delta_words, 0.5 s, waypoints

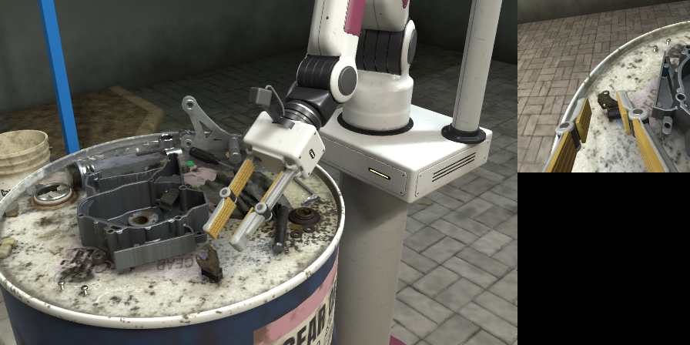R -45 422 635, -53 56 -64, -77 0 64, 36. Camera 494, 0 47 88, 100 1 0

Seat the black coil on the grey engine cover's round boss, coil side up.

R left 13 down 14 near 14 close 36
